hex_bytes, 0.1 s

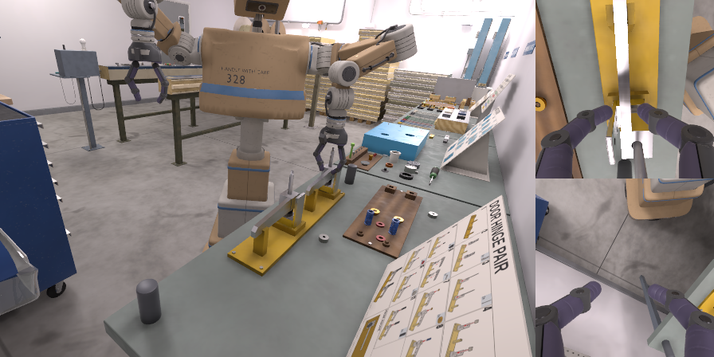R -340 164 864, 0 100 0, 99 0 -13, 50, tips 0 -33 146, 0 33 147. L 233 361 889, 2 100 2, -81 0 59, 26, tips 0 21 146, 0 -21 146. Base. Camera 1311, 3 42 91, 100 -8 0

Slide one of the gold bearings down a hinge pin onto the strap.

8008008008008008009B08008008008008008007FA7F37907FE80579CCAC800800800800800800800800800
